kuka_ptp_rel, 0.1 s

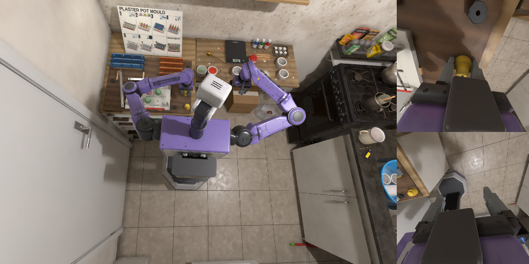R joints 123 69 81 126 68 126 -167, 380 -247 229, 0 0 -100, 0 -100 0, 94. L joints 70 32 101 108 -67 -117 115, 443 67 28, 0 0 -100, 4 -100 0, 41. Torso joints 732. Base. Camera -183 57 1193, 28 -8 -96, 5 -99 10

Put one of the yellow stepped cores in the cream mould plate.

L: PTP_REL {A1 2.73, A2 1.16, A3 0.62, A4 0.92, A5 4.15, A6 -1.89, A7 1.16}
L: GRIP(31.3)
